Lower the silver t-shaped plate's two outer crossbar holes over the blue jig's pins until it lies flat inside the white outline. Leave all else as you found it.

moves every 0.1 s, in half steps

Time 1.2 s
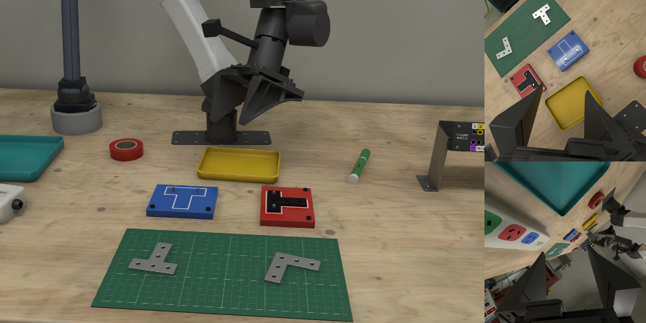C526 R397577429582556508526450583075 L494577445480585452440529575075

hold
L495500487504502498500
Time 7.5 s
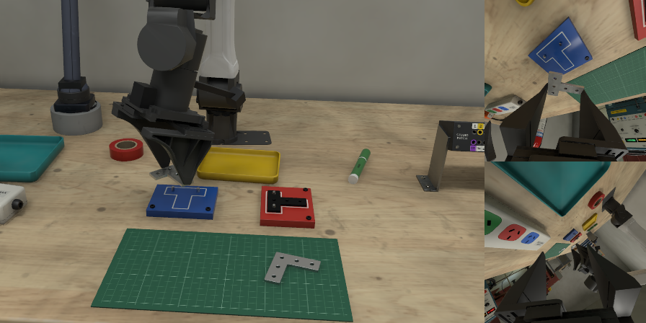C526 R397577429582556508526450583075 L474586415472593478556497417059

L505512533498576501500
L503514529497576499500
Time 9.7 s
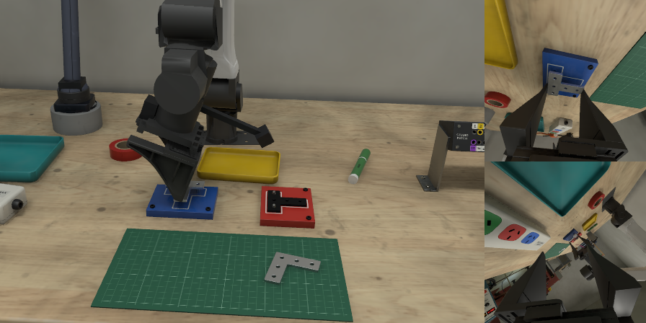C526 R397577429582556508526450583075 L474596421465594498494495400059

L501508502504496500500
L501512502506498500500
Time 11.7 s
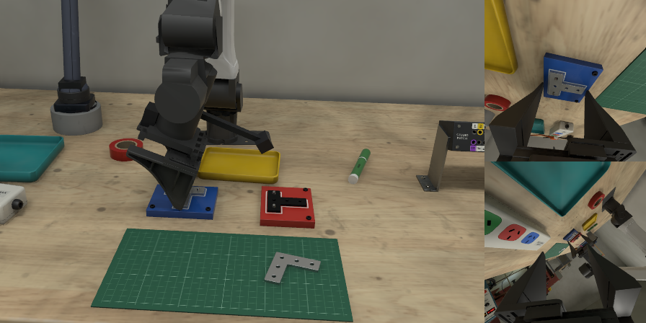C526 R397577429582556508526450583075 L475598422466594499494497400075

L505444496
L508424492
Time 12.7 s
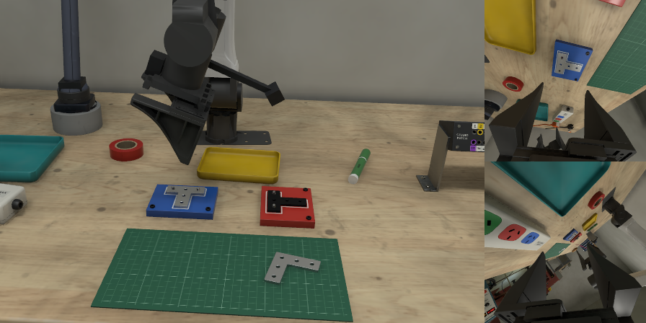C526 R397577429582556508526450583075 L478580422466594501494498400075

hold
hold
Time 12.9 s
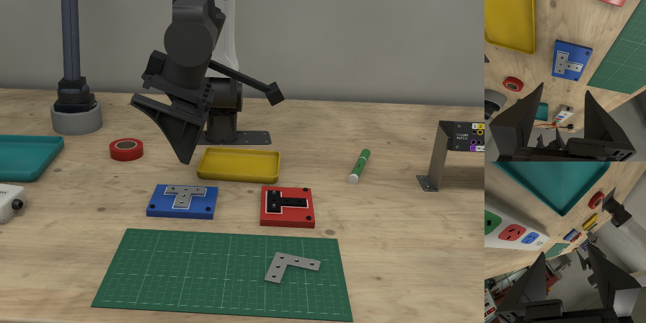C526 R397577429582556508526450583075 L478580422466594501494498400075

hold
hold
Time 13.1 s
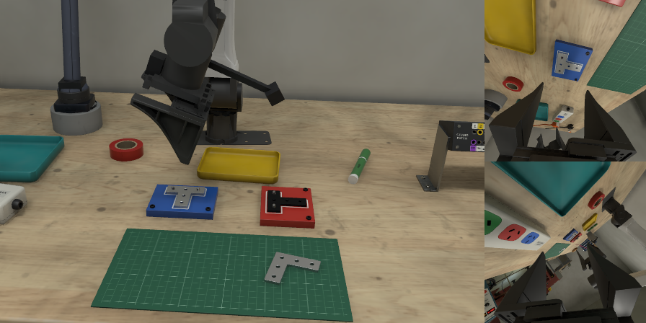C526 R397577429582556508526450583075 L478580422466594501494498400075

hold
hold
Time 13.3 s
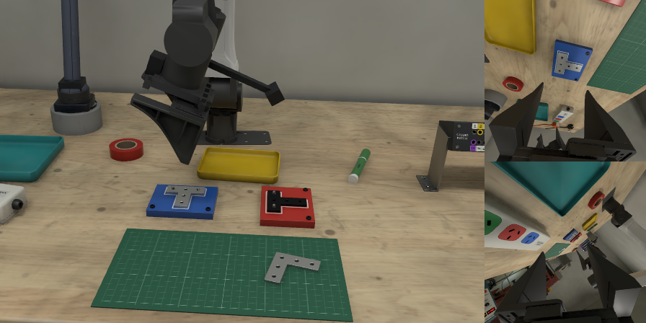C526 R397577429582556508526450583075 L478580422466594501494498400075

done
